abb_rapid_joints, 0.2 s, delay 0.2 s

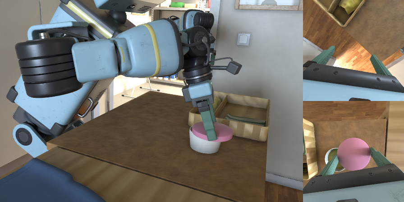R joints 132 72 -89 120 81 -84 50, 509 -353 892, 34 -1 -94, -3 -100 0, 96. L joints 145 51 -95 114 107 -96 -12, 463 236 942, -1 0 -100, -96 -27 1, 110. Torso joints 295. Base. Camera 462 -955 1129, -17 94 -29, 98 19 5
T_ROB_R: MoveAbsJ [132.2,71.8,-88.8,119.7,81.3,-83.6,50.3], vmax, fine, tool0;
T_ROB_R: g_MoveTo 95.9;
T_ROB_L: MoveAbsJ [145.3,51.5,-94.5,113.7,107.4,-95.8,-11.7], vmax, fine, tool0;
T_ROB_L: g_MoveTo 110.0;
Set_torso [295.3];
Set_base [0.0,0.0,0.0];

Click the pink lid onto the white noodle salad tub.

T_ROB_R: MoveAbsJ [133.1,64.6,-89.4,124.9,81.5,-84.2,58.3], vmax, fine, tool0;
T_ROB_R: g_MoveTo 79.9;
T_ROB_L: MoveAbsJ [145.4,51.4,-94.5,113.7,107.4,-95.9,-11.6], vmax, fine, tool0;
Set_base [-0.1,0.1,0.0];
